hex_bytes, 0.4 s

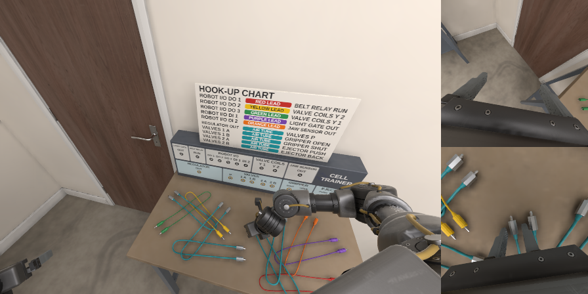R 141 761 358, -12 94 32, 93 0 36, 30. L -563 583 168, -34 73 60, 87 0 50, 110. Base. Head -22 40. Camera 1626, 0 64 77, 100 0 0

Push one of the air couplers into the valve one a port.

800800800800800800FF6800800800800800800000800800800800800
